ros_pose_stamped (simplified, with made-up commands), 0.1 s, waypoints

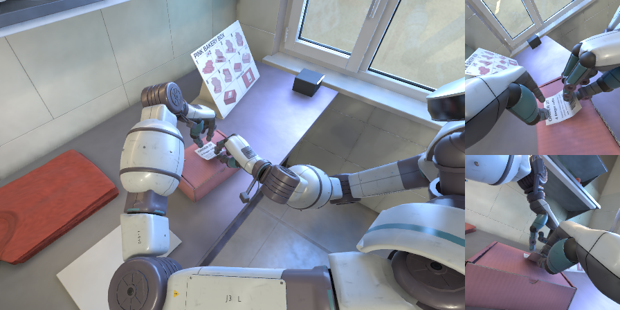R 671 110 108, 71 1 -71, 70 -19 69, 0, tips 22 51 152, 25 69 154, 9 55 82. L 753 108 115, -3 -3 -100, -16 99 -2, 8, tips 21 -38 153, 24 -77 155, 8 -54 93. Camera 237 505 738, 47 -49 -73, -69 -72 4
right_pose: {position: {x: 0.6706, y: 0.1096, z: 0.1079}, orientation: {x: 0.711, y: 0.590, z: 0.300, w: 0.239}}
right_gripper: {position: 0.0000}
right_thumb: {thumb_x: 0.0223, thumb_y: 0.0514, thumb_z: 0.1525}
right_index: {index_x: 0.0246, index_y: 0.0686, index_z: 0.1542}
right_middle: {middle_x: 0.0088, middle_y: 0.0551, middle_z: 0.0816}
left_pose: {position: {x: 0.7527, y: 0.1076, z: 0.1146}, orientation: {x: 0.079, y: -0.997, z: 0.013, w: 0.018}}
left_gripper: {position: 0.0076}
left_thumb: {thumb_x: 0.0209, thumb_y: -0.0379, thumb_z: 0.1531}
left_index: {index_x: 0.0238, index_y: -0.0775, index_z: 0.1550}
left_middle: {middle_x: 0.0085, middle_y: -0.0542, middle_z: 0.0934}

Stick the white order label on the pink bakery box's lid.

right_pose: {position: {x: 0.6707, y: 0.1106, z: 0.1076}, orientation: {x: 0.713, y: 0.587, z: 0.298, w: 0.240}}
right_gripper: {position: 0.0004}
right_thumb: {thumb_x: 0.0230, thumb_y: 0.0536, thumb_z: 0.1521}
right_index: {index_x: 0.0246, index_y: 0.0657, index_z: 0.1532}
right_middle: {middle_x: 0.0088, middle_y: 0.0558, middle_z: 0.0807}
left_pose: {position: {x: 0.7501, y: 0.1080, z: 0.0891}, orientation: {x: 0.081, y: -0.997, z: 0.017, w: 0.015}}
left_gripper: {position: 0.0080}
left_thumb: {thumb_x: 0.0207, thumb_y: -0.0374, thumb_z: 0.1532}
left_index: {index_x: 0.0237, index_y: -0.0777, index_z: 0.1550}
left_middle: {middle_x: 0.0087, middle_y: -0.0542, middle_z: 0.0931}
